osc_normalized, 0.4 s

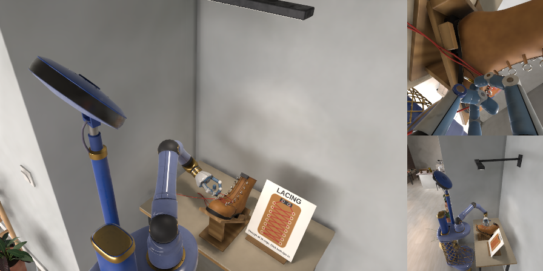R 485 46 969, -11 -94 -34, -1 -34 94, 14, tips 0 28 100, 8 3 133, -8 3 133. Base. Camera -517 -618 2174, 65 50 -57, 62 -79 2

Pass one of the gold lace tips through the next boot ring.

[-0.031, 0.134, 0.209, 0.641, -0.029, 0.049, 1.00, 0.000, 0.000, 0.000, 0.000, 0.000, 0.000, 0.000, 0.000, 0.000, 0.000, 0.000, 0.000]
